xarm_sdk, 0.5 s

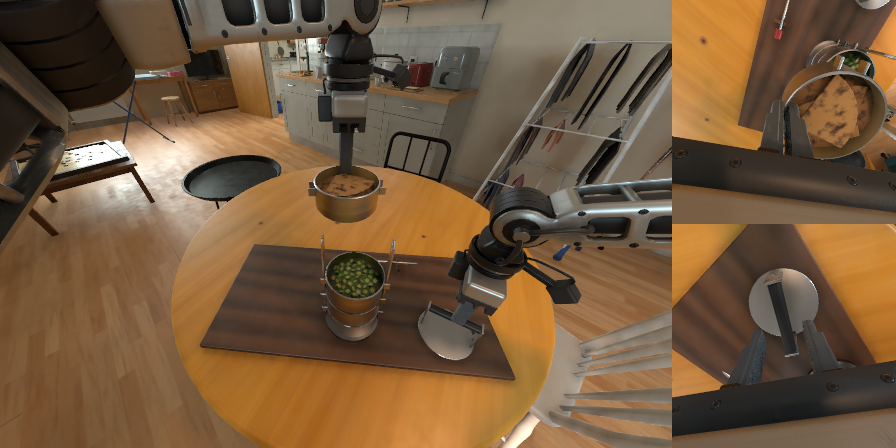R 374 -195 116, 0 0 -100, -91 41 0, 41. L 509 36 322, 0 0 -100, -99 -13 0, 4. Base. Camera 125 10 497, 77 9 -63, 11 -99 0
right.set_servo_cartesian([374.2, -194.9, 116.0, 180.0, 0.0, -114.0])
right.set_gripper_position(318)
left.set_servo_cartesian([509.4, 36.1, 321.7, -179.8, 0.1, -82.5])
left.set_gripper_position(31)
base.move(0.0, 0.0, 0.0)

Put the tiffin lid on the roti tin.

right.set_servo_cartesian([373.9, -194.9, 116.1, 180.0, 0.0, -114.0])
left.set_servo_cartesian([443.5, 4.9, 317.5, -179.9, -0.3, -88.8])
left.set_gripper_position(1)
